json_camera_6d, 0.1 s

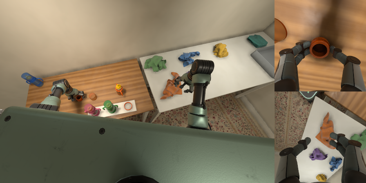R 295 -26 704, -1 36 93, -69 -68 25, 51, tips 0 -35 145, 12 33 146, -12 34 146. L -506 54 916, 0 42 91, -92 36 -17, 48, tips 0 32 145, 12 -33 146, -12 -32 146. Base. Camera 874, 0 -42 -91
{"right": {"position": [0.295, -0.026, 0.704], "rotation": [-0.727, 0.639, -0.253, -0.687, -0.681, 0.253], "gripper": 0.051, "thumb": [0.000, -0.035, 0.145], "index": [0.012, 0.033, 0.146], "middle": [-0.012, 0.034, 0.146]}, "left": {"position": [-0.506, 0.054, 0.916], "rotation": [0.393, 0.835, -0.385, -0.919, 0.356, -0.168], "gripper": 0.048, "thumb": [0.000, 0.032, 0.145], "index": [0.012, -0.033, 0.146], "middle": [-0.012, -0.032, 0.146]}, "base": [0.000, 0.000, 0.000]}

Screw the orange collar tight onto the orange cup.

{"right": {"position": [0.295, -0.026, 0.704], "rotation": [-0.727, 0.639, -0.253, -0.687, -0.682, 0.252], "gripper": 0.052, "thumb": [0.000, -0.035, 0.145], "index": [0.012, 0.034, 0.146], "middle": [-0.012, 0.034, 0.146]}, "left": {"position": [-0.506, 0.052, 0.914], "rotation": [0.401, 0.831, -0.385, -0.916, 0.363, -0.172], "gripper": 0.033, "thumb": [0.000, 0.010, 0.138], "index": [0.012, -0.016, 0.142], "middle": [-0.012, -0.015, 0.142]}, "base": [0.000, 0.000, 0.000]}
